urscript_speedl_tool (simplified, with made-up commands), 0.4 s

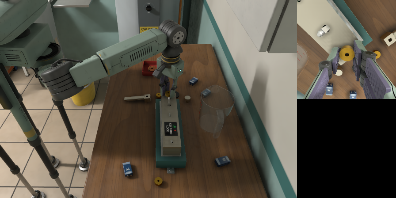R 70 584 668, 0 100 1, -75 0 66, 24. Base. Camera 702, -1 68 73, 100 2 0

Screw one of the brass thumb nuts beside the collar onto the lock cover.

speedl(in_tool([0.001, 0.002, 0.000, 0.01, 0.01, -1.28]), a=5)
rq_move(183)
set_base([0.000, 0.000, 0.000])
